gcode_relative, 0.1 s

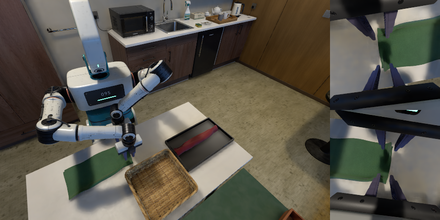R 391 23 824, -14 -7 -99, -12 99 -6, 34. L 278 11 824, 0 -5 -100, 12 -99 5, 34. Base. Camera 903 -22 1651, -64 33 -69, 43 90 3

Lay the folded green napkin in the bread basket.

T1 G91 G1 X0.0 Y-0.1 Z-10.3 A-0.1 B0.0 C-0.5 S33.7
T2 G91 G1 X0.7 Y0.3 Z-10.3 A0.0 B0.0 C0.0 S31.1
